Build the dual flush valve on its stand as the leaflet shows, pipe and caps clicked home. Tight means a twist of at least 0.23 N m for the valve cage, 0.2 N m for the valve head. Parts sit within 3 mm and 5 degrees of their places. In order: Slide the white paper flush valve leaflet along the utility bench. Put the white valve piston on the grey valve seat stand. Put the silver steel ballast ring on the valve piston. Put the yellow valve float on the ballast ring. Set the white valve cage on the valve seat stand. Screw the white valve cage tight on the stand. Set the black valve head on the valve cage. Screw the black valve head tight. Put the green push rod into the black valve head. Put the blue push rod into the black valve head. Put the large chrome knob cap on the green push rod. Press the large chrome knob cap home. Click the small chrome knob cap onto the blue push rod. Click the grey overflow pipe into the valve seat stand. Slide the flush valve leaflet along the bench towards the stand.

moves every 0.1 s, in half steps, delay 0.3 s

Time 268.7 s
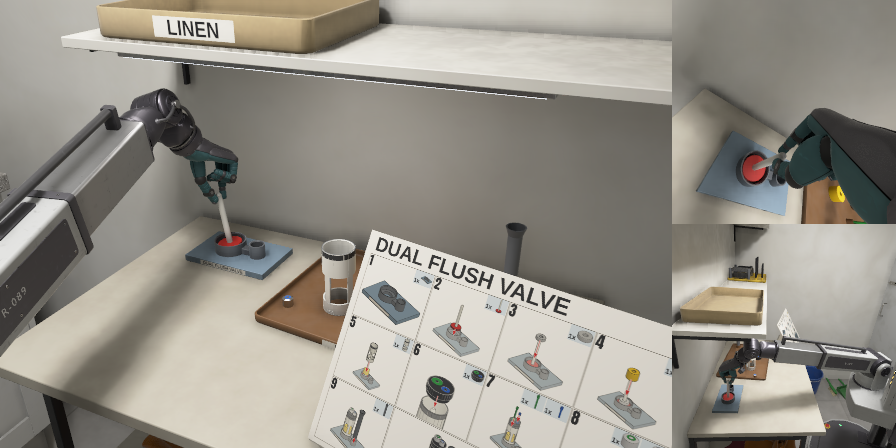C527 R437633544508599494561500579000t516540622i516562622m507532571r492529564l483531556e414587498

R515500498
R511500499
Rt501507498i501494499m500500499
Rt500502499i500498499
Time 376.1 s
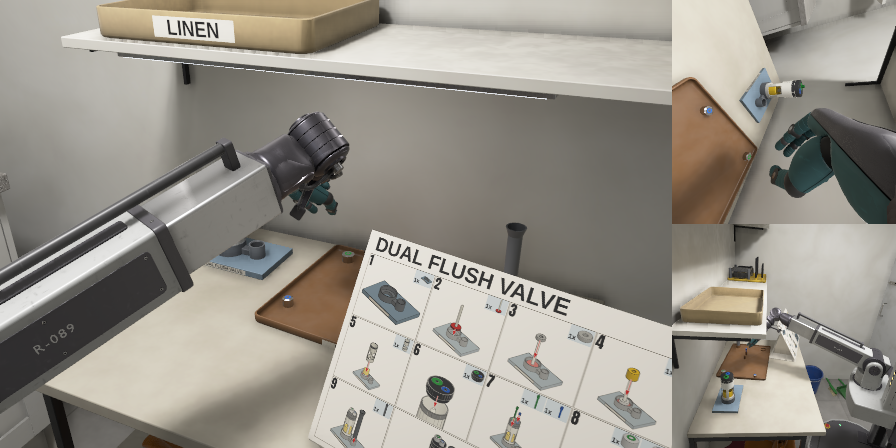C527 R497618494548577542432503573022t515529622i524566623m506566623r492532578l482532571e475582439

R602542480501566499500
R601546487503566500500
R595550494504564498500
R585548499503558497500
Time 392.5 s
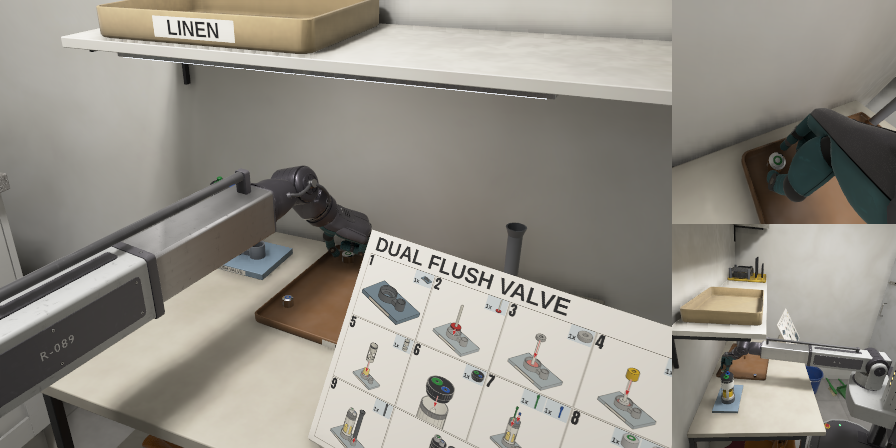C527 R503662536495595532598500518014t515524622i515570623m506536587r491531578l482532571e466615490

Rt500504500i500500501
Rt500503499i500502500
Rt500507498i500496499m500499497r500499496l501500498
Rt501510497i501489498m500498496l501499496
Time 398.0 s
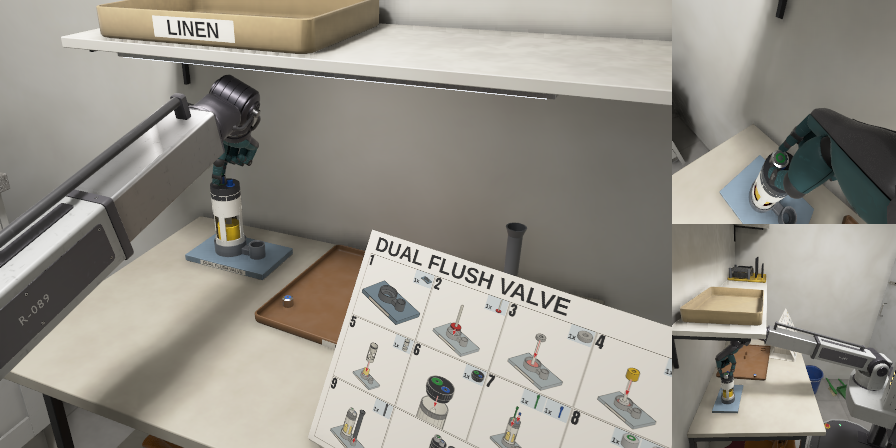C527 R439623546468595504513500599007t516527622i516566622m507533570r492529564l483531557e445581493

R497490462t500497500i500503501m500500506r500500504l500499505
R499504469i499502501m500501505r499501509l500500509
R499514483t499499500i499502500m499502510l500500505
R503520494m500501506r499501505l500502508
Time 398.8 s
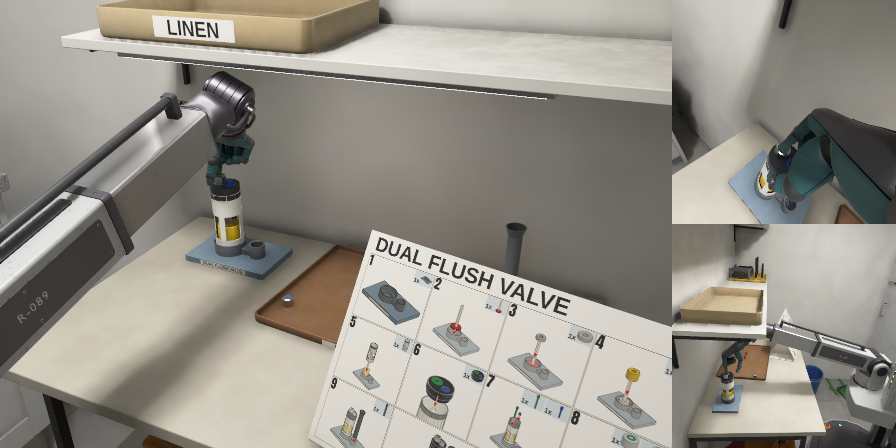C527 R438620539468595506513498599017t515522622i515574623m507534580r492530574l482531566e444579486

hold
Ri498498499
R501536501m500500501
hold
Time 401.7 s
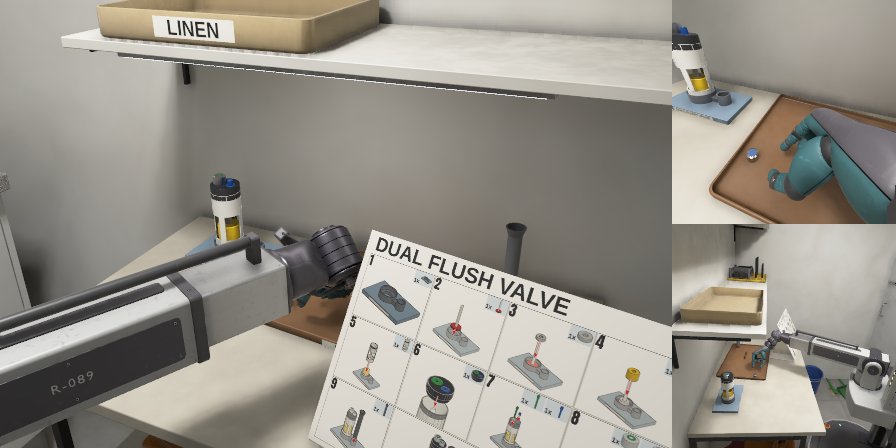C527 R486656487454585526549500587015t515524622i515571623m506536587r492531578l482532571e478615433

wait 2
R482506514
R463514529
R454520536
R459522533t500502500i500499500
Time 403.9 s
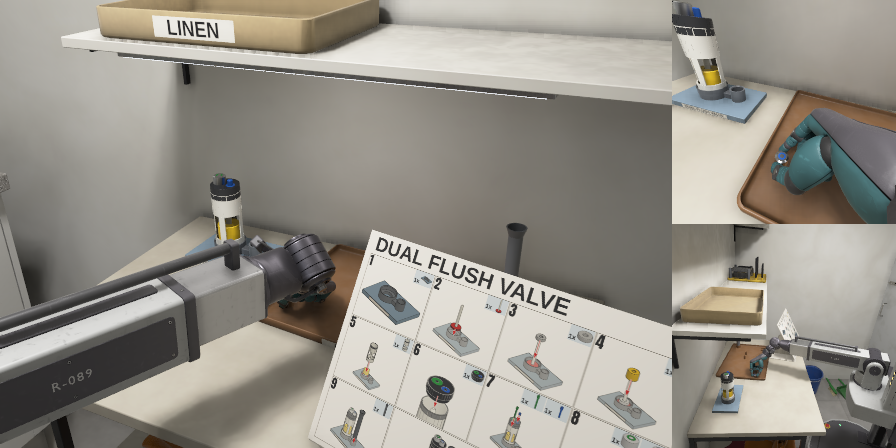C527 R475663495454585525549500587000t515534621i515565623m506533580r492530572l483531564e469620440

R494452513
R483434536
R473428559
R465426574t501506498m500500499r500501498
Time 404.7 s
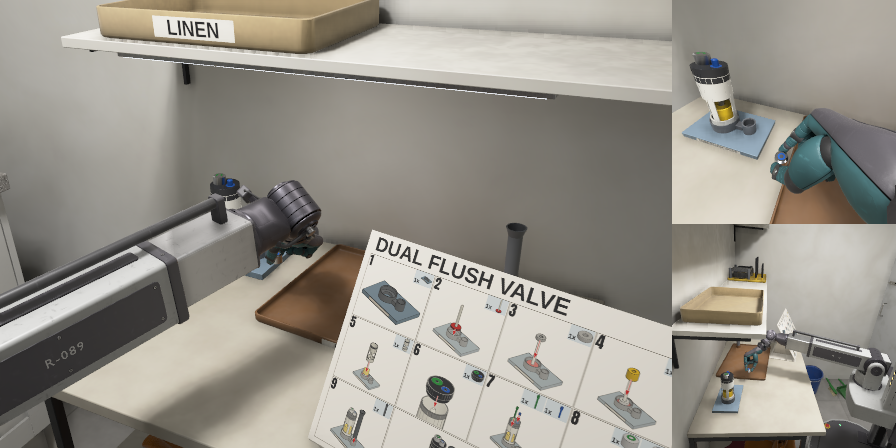C527 R467643510455586525549501587000t516534622i516564623m506533577r492529569l483531561e463603453

R465428574t501512495i501488497m500500496r499500496l500500498
R468432568i502488497
R470438559t501512496r499500497
R478452545
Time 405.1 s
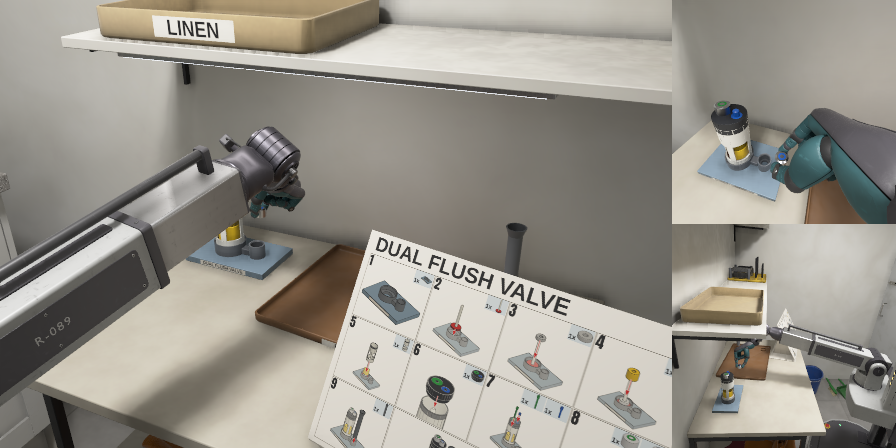C527 R459627526455586525549501587000t516534622i516563622m507533572r492529566l483531558e458590468

R486470530
R495484514t501508497i501493499r500500498l501500500
Rt501505498i500497499m500500501r500500499l501500502
Ri500496499m500500503r500501501l501500503
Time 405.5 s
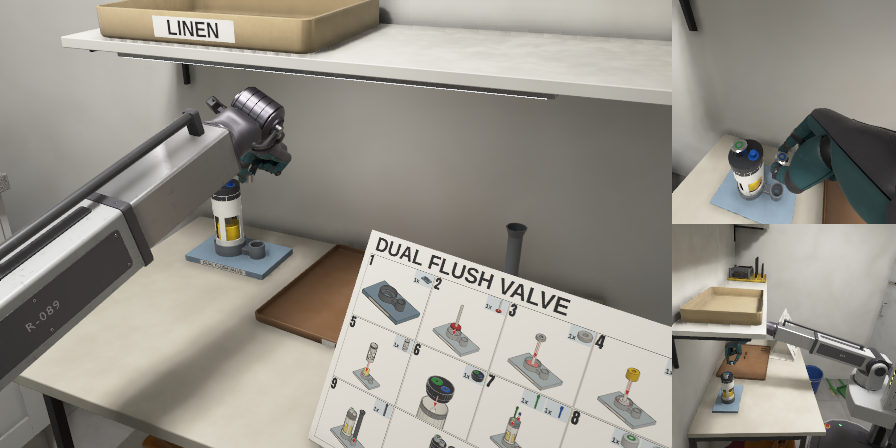C527 R454617537455586525549501587000t515534622i516563622m507533571r492529564l483531557e454581477

Rm500500504r500501502l501500504
Rm500500504r500500502l501500504
hold
hold
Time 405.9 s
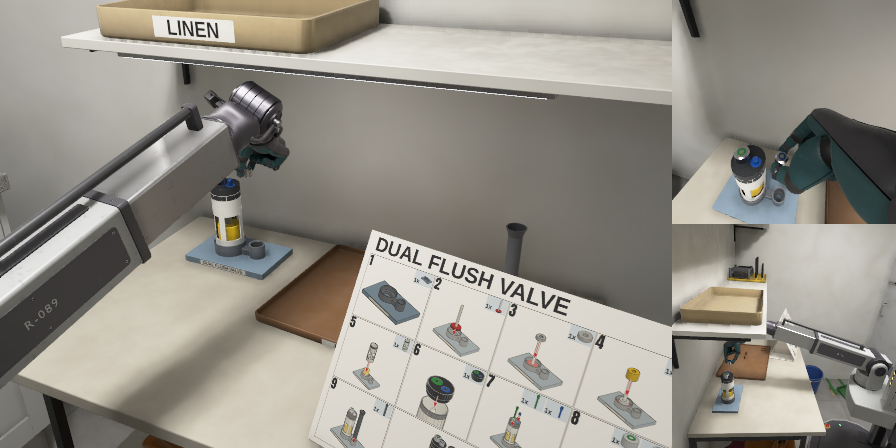C527 R454616537454585525549500587000t516534622i515564622m507533573r492529566l483531559e454580478

R482502511
R463506520
R454508523
R461506519
R475508512
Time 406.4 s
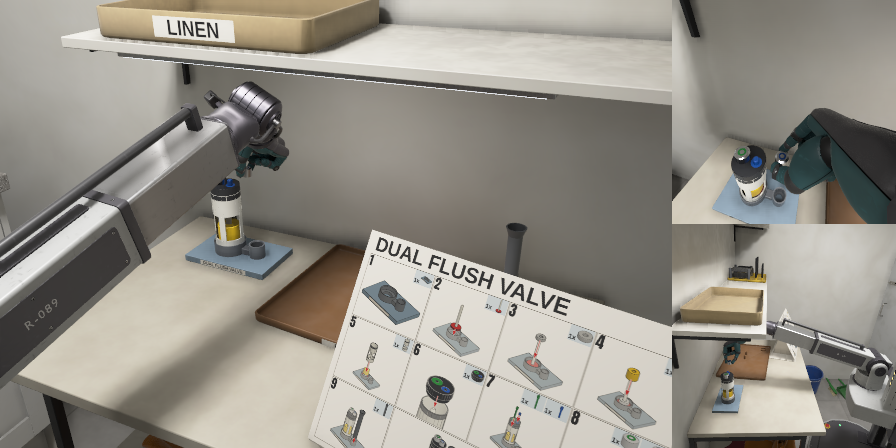C527 R451617539454585525549500587000t516534622i515564622m507533576r492529568l483531561e450581479

R492514506
R500516500
R501516499
R503516500
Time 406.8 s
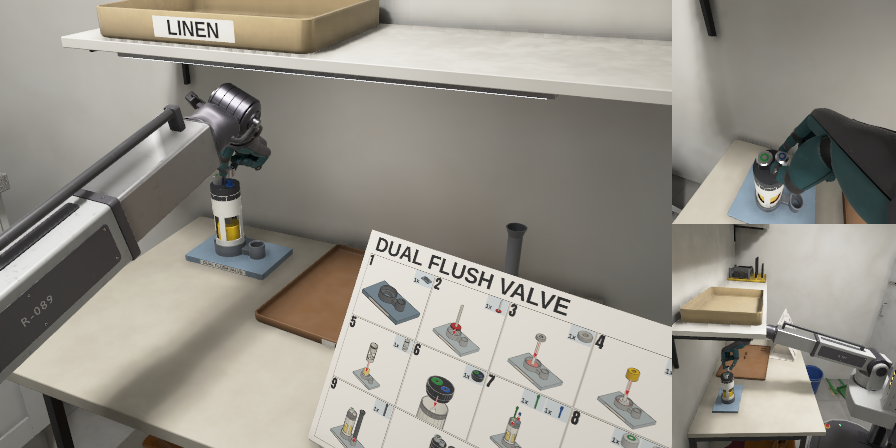C527 R444619542454585525549500587000t516534622i515564622m507533576r492529568l483531561e445583482

R503516500
hold
hold
hold
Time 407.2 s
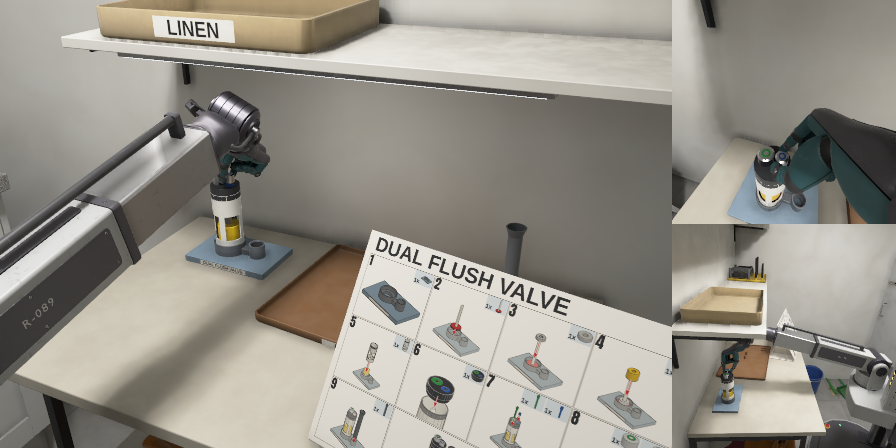C527 R444622542454585525549500587000t516534622i515564622m507533576r492529568l483531561e445586482

R503500500500498500500t500502500i500497500r499500500l500500501
R503500500500494500500t500501500i500499500r500500501l500500501
Rt500499500i500501500r500500499l501500500
Rr500500499l501500500
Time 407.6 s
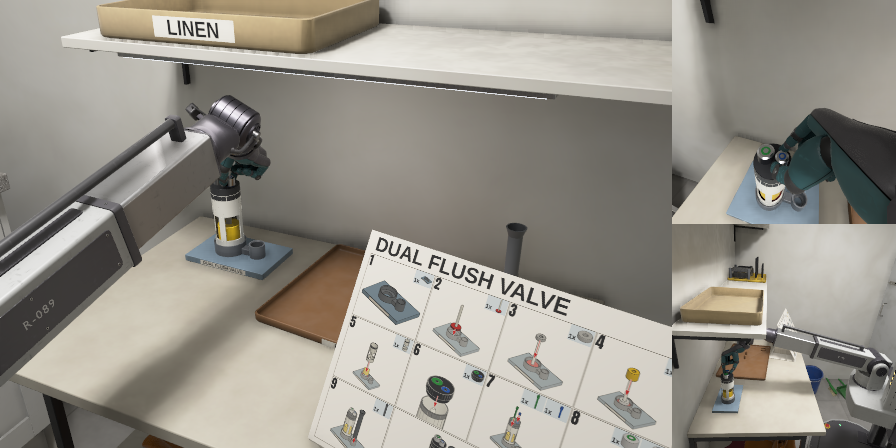C527 R444623542454585525548500588000t516534622i515564622m507533576r492529568l483531561e445586482

Rt500499500i500501500r500500499
R501496499t500499500i500502500
R498482490t500497500i500503500
R495470482m500500501r500500501l500500501
R492480476t500496500i500503500m500501503r500500503l500500502
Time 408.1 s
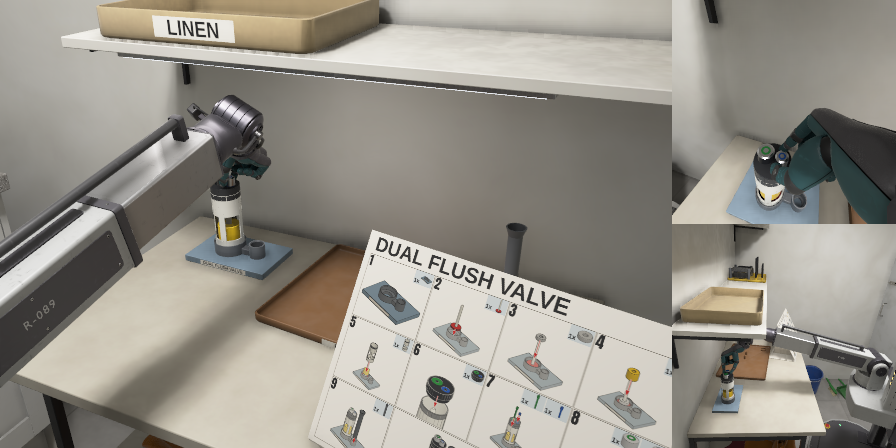C527 R444623542454585524546500589002t516532622i515566623m507533576r492529569l483530560e446586482

R493498475t500497500
R496514483t500496500m500501505r499501503l500500502
R500524492m500501505r499501503l500500502
R501530499m500501503l500500502
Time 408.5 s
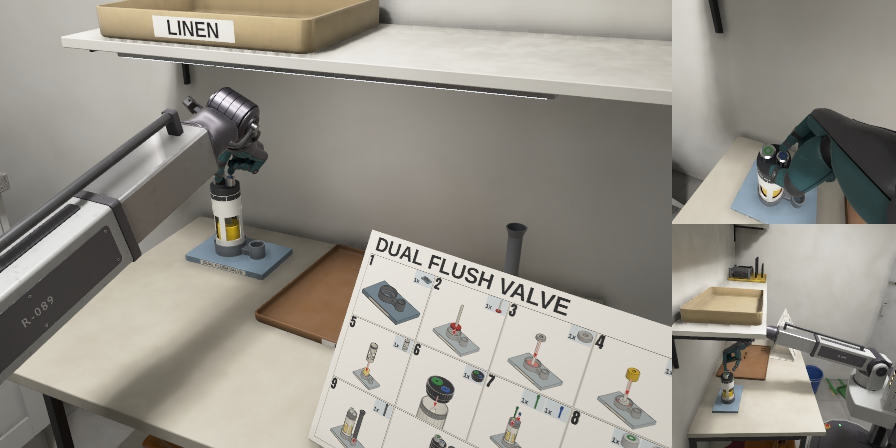C527 R442619539454585524547500588007t516529622i515569623m507533578r492529570l483530562e444583478

R501532499i499493499m500501502r500501502l500501502
R501530499i498492499l500501503
R500530500i498491499
Ri497489499l500501502
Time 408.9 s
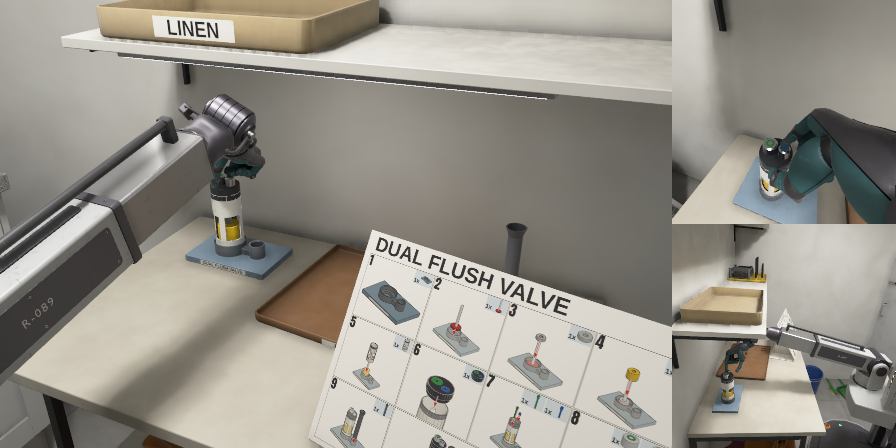C527 R442621537454585526547498588014t515526622i517576623m507535582r491530574l483530564e444586477

Ri497489499l500500502
Ri497488499
Ri497487498l500500501
R500524500
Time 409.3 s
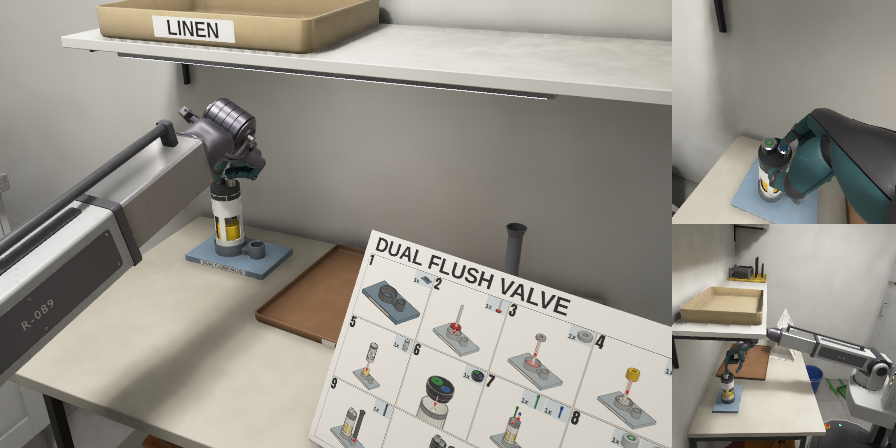C527 R442621537455585528547496588014t516526622i518575623m507535583r492531575l482531567e444586476

R499504499i497486498
R504482496492502503500t500497500i495489498m500500501r500500501l500501501
R536476479494514503500t499493500i495493499m500501502l500501502
R573476458497530503500t500491500i497496499m500501503r500500502
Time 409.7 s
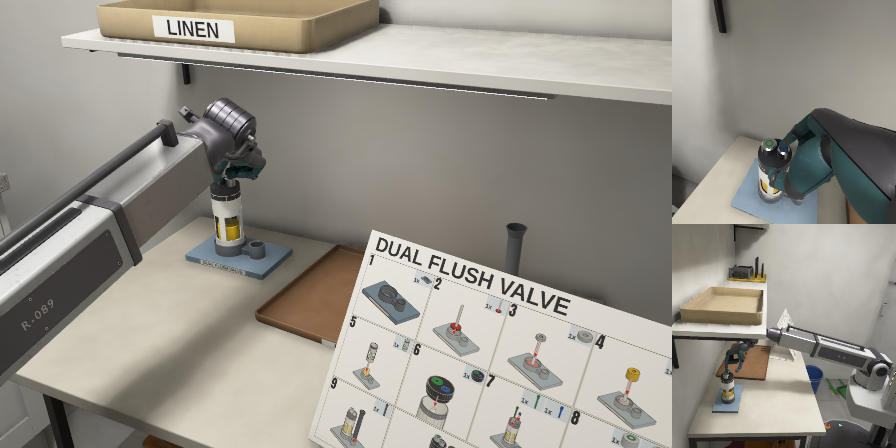C527 R442621538454585527547497588014t516526622i517575623m507535583r492531575l482531567e444586477

R592490449502540504500i499509500l500501502
R601500449503544503500i500510500
R604504448503544503500t500499500l500500502
R604504448503544503500
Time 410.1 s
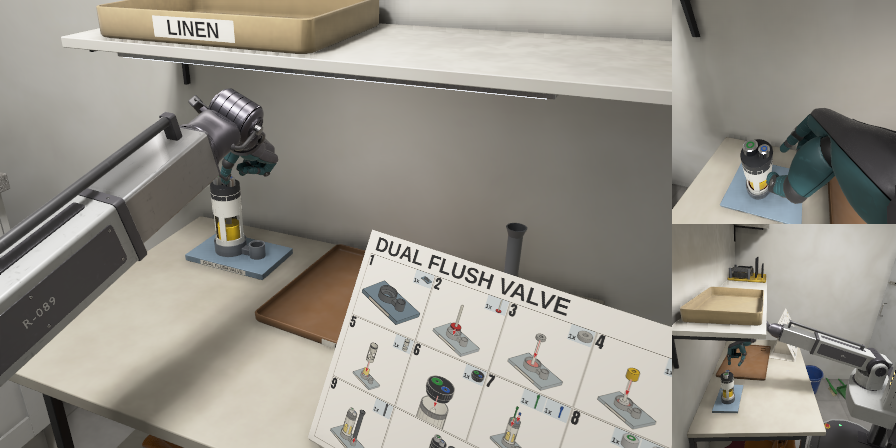C527 R454617531458584534562499579021t515518622i515571623m507536586r492531577l482532569e449582469

R605504447504546501500
R602504447503546500500
R602504447503546500500
R604504448504544501500
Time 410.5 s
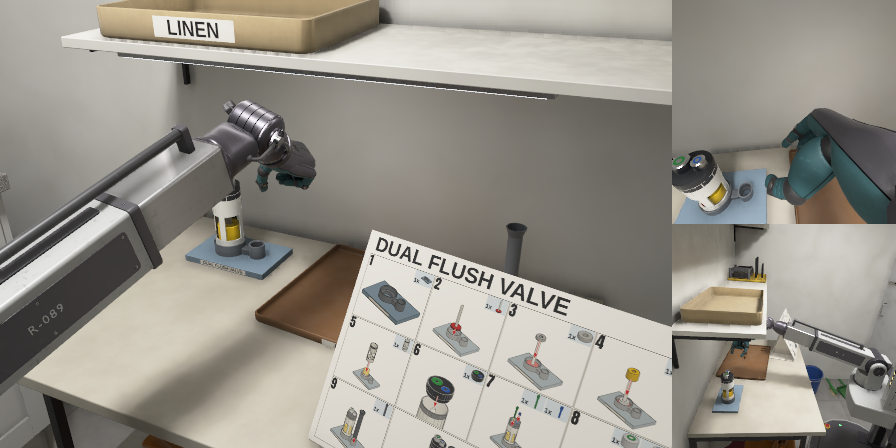C527 R476617521469582548583499555025t515517622i515578623m507536586r492531578l482532570e456584459

R602504450504544501500
R602504450503546500500m499500501
R602504450503546500500
R601504451504546498500
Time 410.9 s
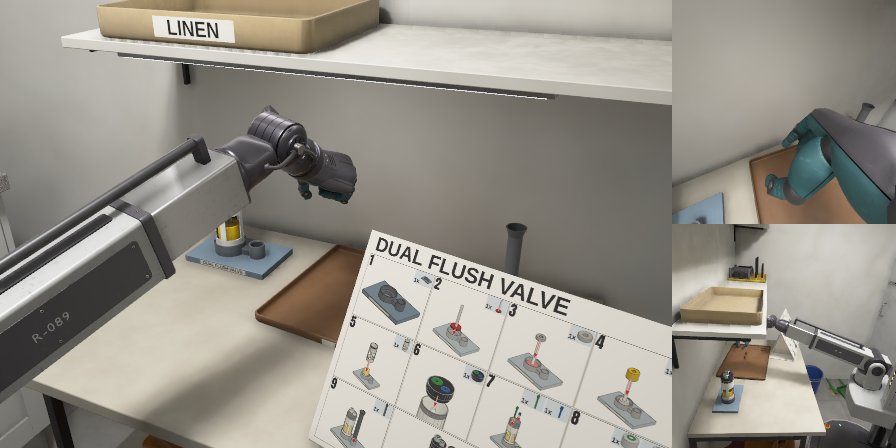C527 R498618510485581557596499527025t515517622i515578623m507536586r492531578l482532570e463585453

R601502451504546498500
R601502451504546498500
R601504451504544498500
R603504453504544498500
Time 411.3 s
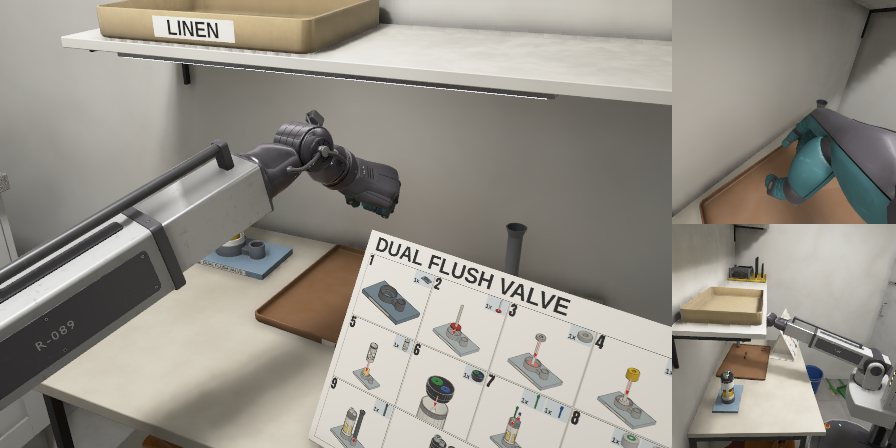C527 R519618500504579561600499494025t515517622i515578623m506536587r492531578l482532570e472586450

R604504451504546498500
R603504453504546498500
R594504456503544497500
R586502462503538497500
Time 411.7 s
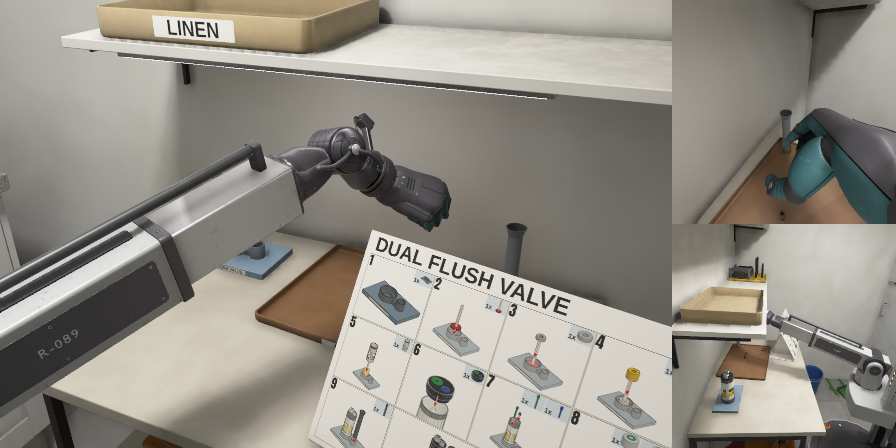C527 R541619490524577559593500463025t515517622i515578623m506536587r492531578l482532570e484587451

R565502470501530499500
R544502481501520499500
R522502490500510500500
R508502497500504500500
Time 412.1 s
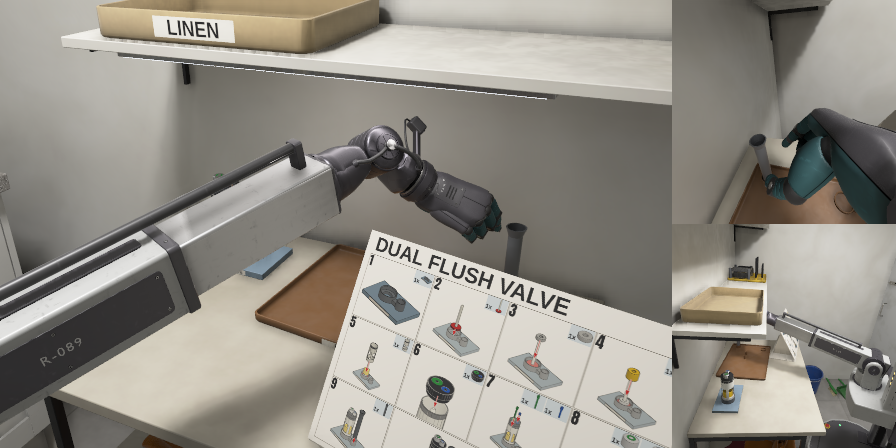C527 R559619481539575553580500440025t515517622i515578623m506536587r492531578l482532570e496587453

hold
R501500501
hold
hold
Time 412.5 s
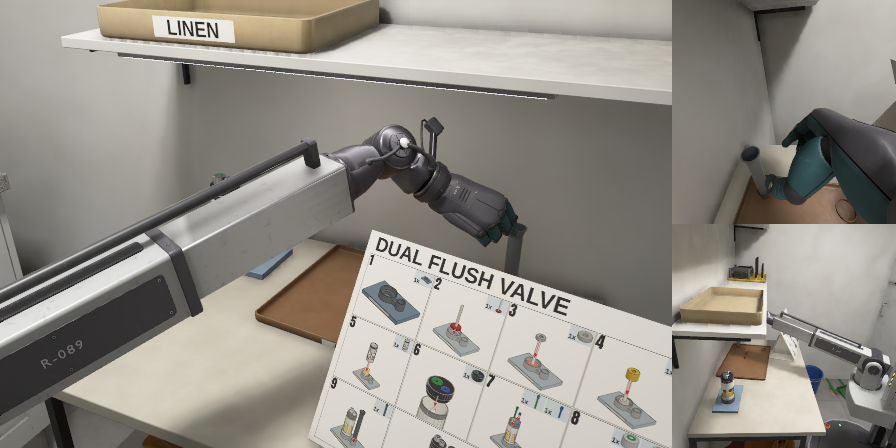C527 R561619480542575551577500436025t515517622i515578623m506536587r492531578l482532570e498588454

hold
R519504518
R538510535
R552516547
R549518544t500501500i500497500
R535524532t500504500i500494500
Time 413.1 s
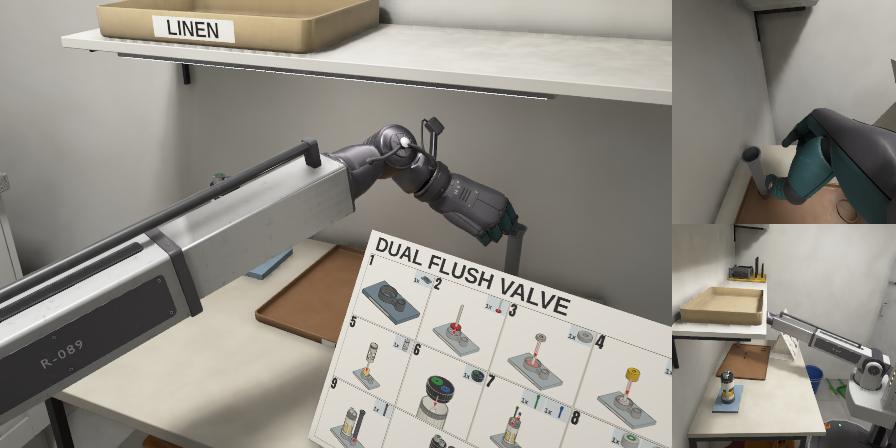C527 R564620482542575551577500436025t515517622i515578623m506536587r492531578l482532570e502588458

R516526515
R506518503t500504500
Rt500503500i500497500
Rt500503500
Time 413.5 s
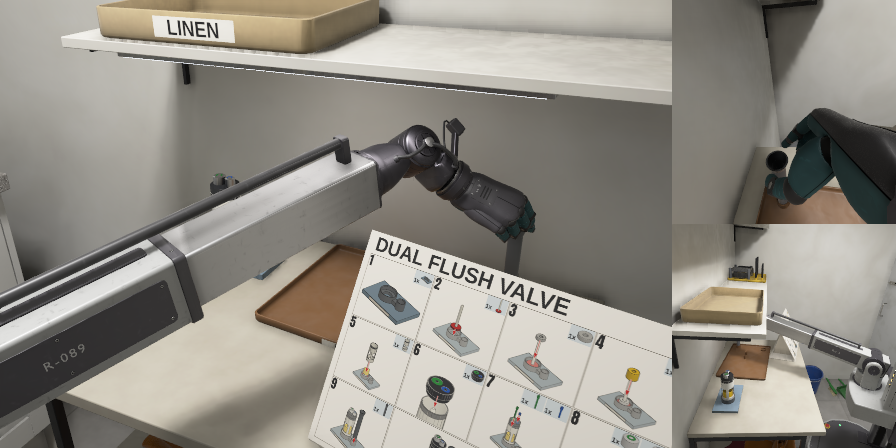C527 R572625490542575551577500436022t515519622i515574623m506536587r492531578l482532570e509592464

Rt500504500
Rt500504500i500498500
Rt500504500i500498500
Rt500504500
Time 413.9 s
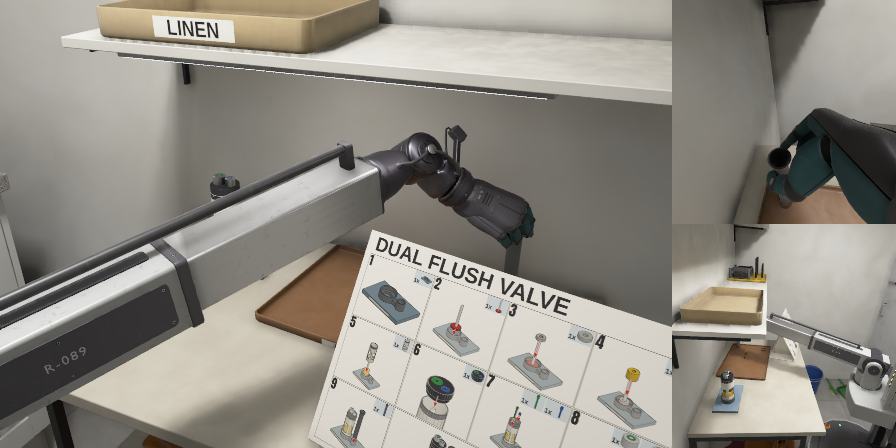C527 R573626490542575551577500436016t515522622i515571623m506536587r492531578l482532570e509593464

Rt500503499m500500499
Rt500507498i501493499m501499496r500499497l501500497
Rt500505498i501495499m501498496r500499496l502499496
Rt500506499i500493499m501498496r500499496
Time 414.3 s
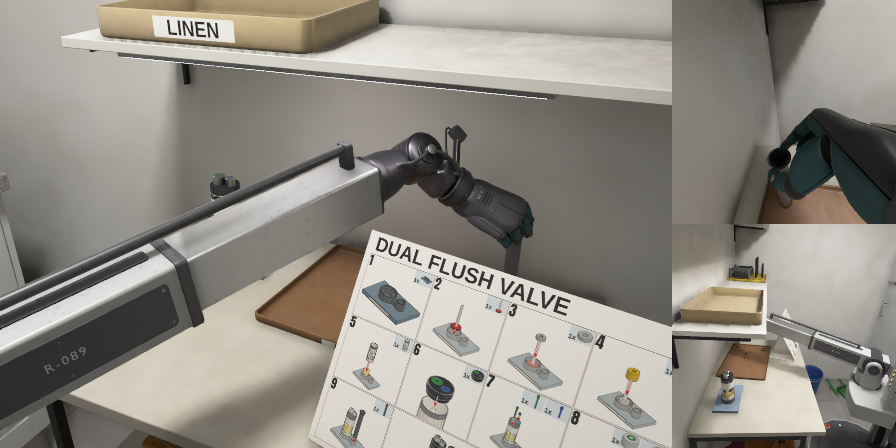C527 R573626490542575551577500436012t516526622i515570623m506536587r492531578l482532570e509593464

Ri500494499m500498496r500499496l502499496
Rm500498496r500499496l501499496
Rt500507498m500499496r500499496
Ri501493499m500499496r500499496l501500497
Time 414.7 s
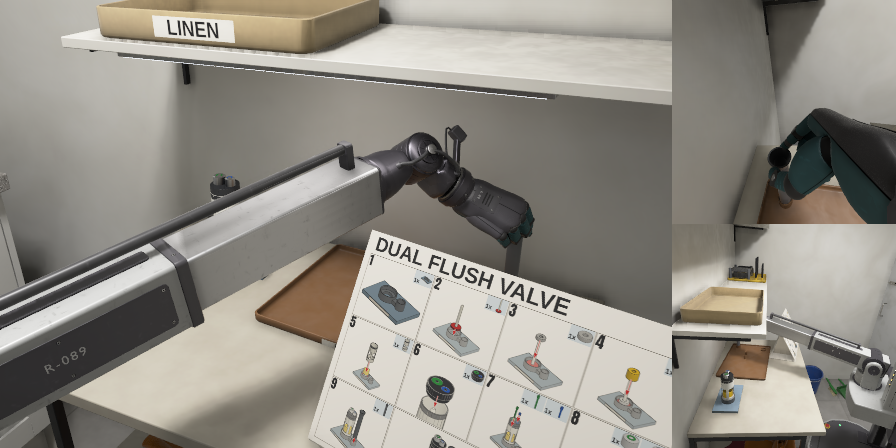C527 R573626491542575551577500436010t515527622i515569623m507534583r492530574l483531567e509593464

Rt500508498m500499496r500499496l501500497
Ri501492499m500499496r500499496
Rt501508498m500499496r500500496l501500498
Rm500500496l500501498
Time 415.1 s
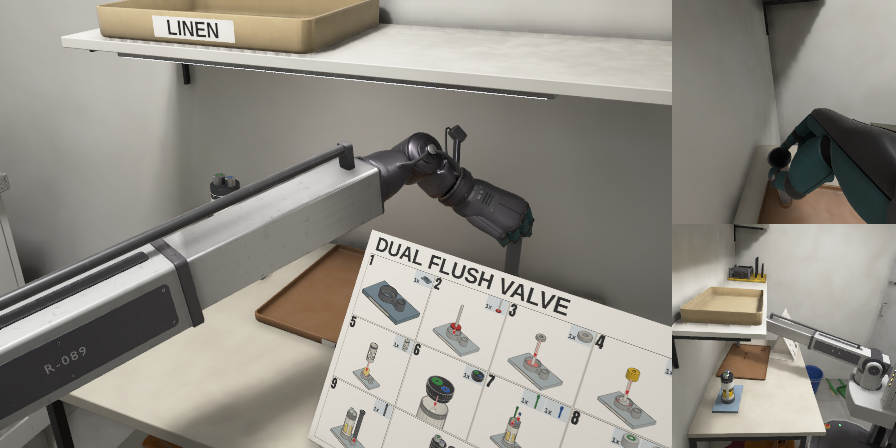C527 R573626491542575551577500436009t515527622i515569623m507532577r492528569l483530561e510593464

Rt501509498r500500497
Ri502491499m500500497r499500497l500501498
R500496500m500500497r499500497
R500476500t500510497i501490498
R496456502500498500500r500501498
R472452510500486500500t500508498i500492499
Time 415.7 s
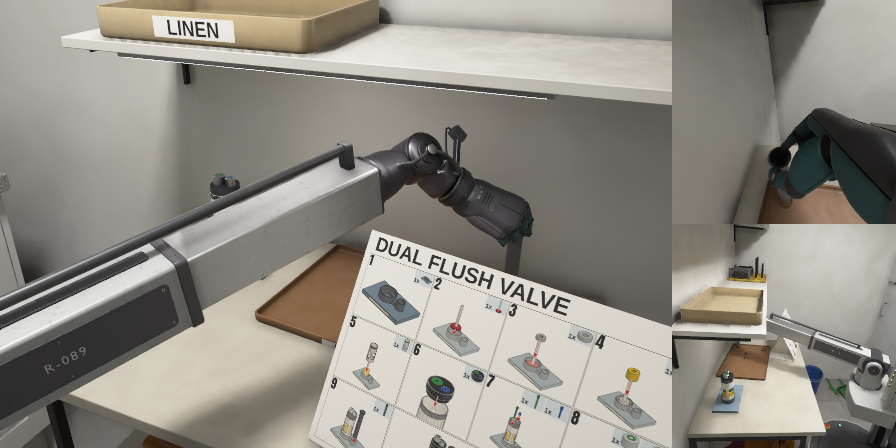C527 R573626491542575551577500436008t516527622i516569623m507532571r492528565l483531557e509593464

R444462520500472500500t500509498i501491499
R422472526500460500500t502511497i502488498
R412480531500454500500t502512497i502488498
R407486534500452500500t502513496i502487497
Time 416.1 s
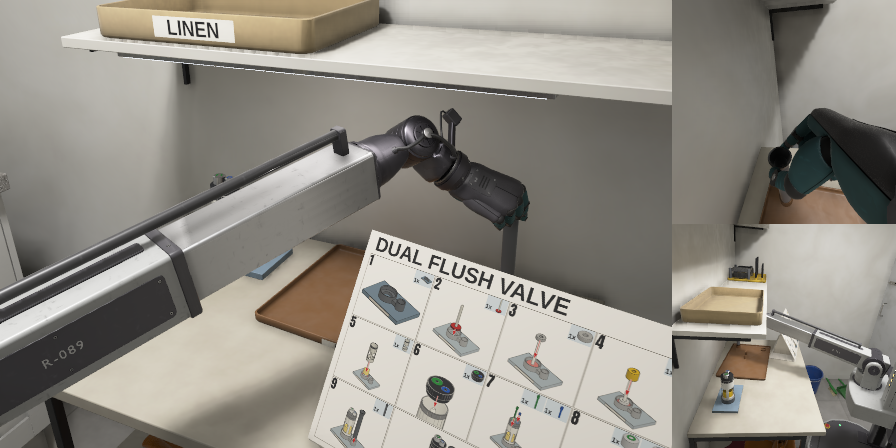C527 R567617493537575555583500444008t515527622i515568623m507532570r492529564l483531557e505585463

R405488536500450500500t501515496i502486497
R405490536500450500500
R404494537501450501500
R406496538500450503500
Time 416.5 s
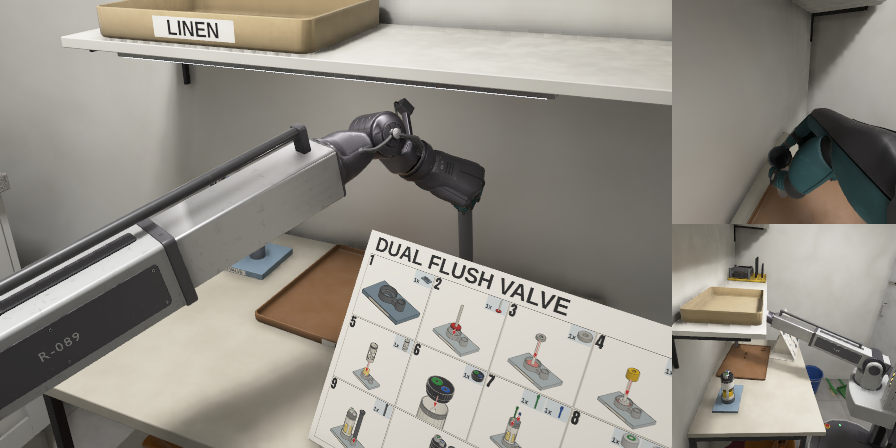C527 R546614500517575563597499475008t515527622i515568623m507532570r492529564l483531557e492583456

R407498537500450503500
R407500537500450500500
R404500540500448500500
R404500540500448503500
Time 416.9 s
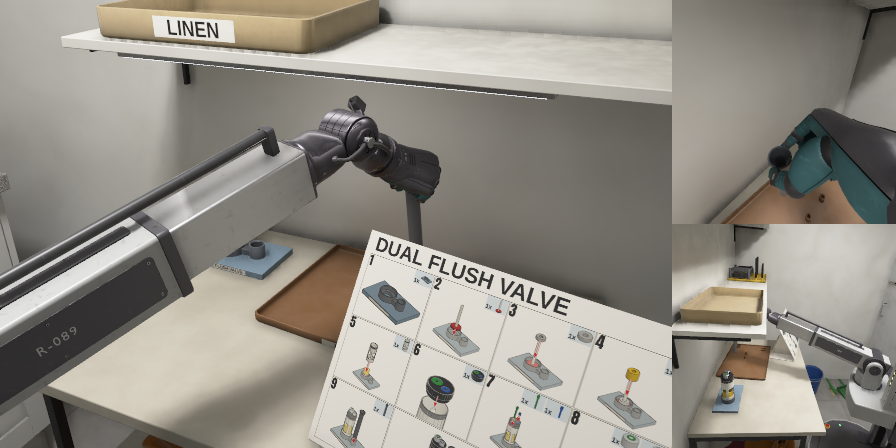C527 R526613508494576565600500509008t515527622i516568623m507532570r492529564l483531557e484582453

R406500538500450503500
R406500538501450501500
R404500540501450501500
R406500541500450503500
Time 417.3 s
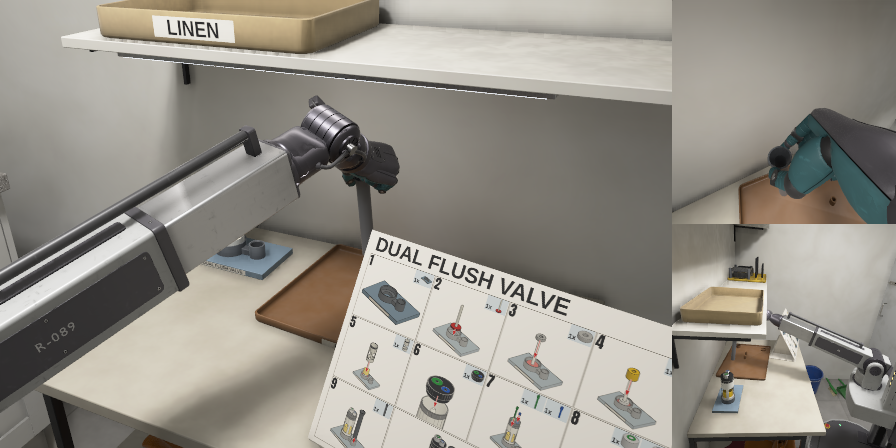C527 R504612516471576559590500544008t515527622i516568623m507532570r492529564l483531557e478582454

R406500541499450501500
R413502539499454501500
R424502533500460503500
R445502525501468501500
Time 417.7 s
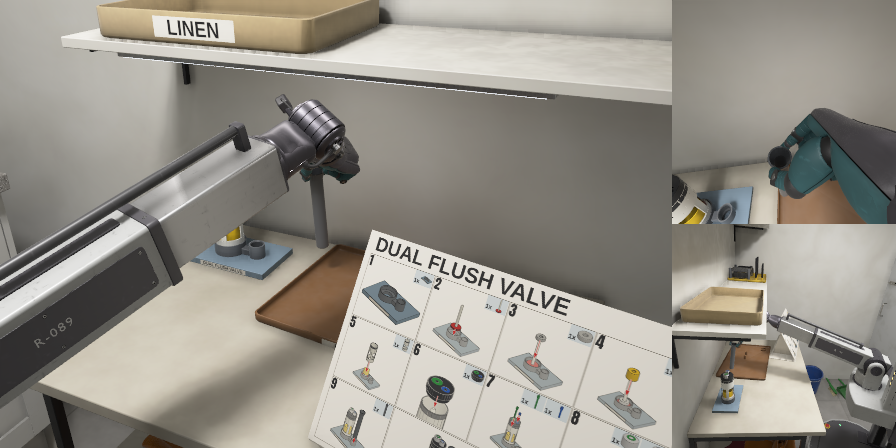C527 R483612524453576545569500572008t515527622i516568623m507532570r492529564l483531557e474582461

R464500516500478500500
R482500508
R496500502500496503500
Rt503515495
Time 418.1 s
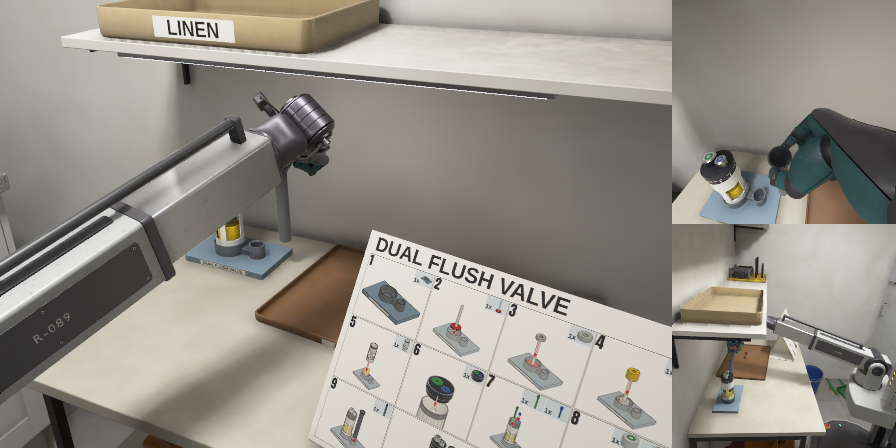C527 R470613529444576533551500586008t515527622i516568623m507532570r492529564l483531557e471582468

hold
hold
hold
hold
